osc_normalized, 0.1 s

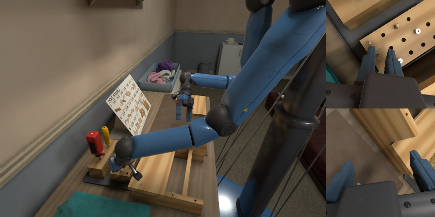R 352 -37 176, -5 64 -77, 48 69 55, 94. L 602 253 90, 37 -33 -87, -67 -75 0, 20. Base. Camera 325 693 681, 16 -84 -52, -98 -19 0

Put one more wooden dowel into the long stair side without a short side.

[0.000, 0.000, 0.000, 0.000, 0.000, 0.000, -1.00, -0.001, -0.001, -0.032, 0.000, 0.000, 0.000, 0.57, 0.000, 0.000, 0.000]
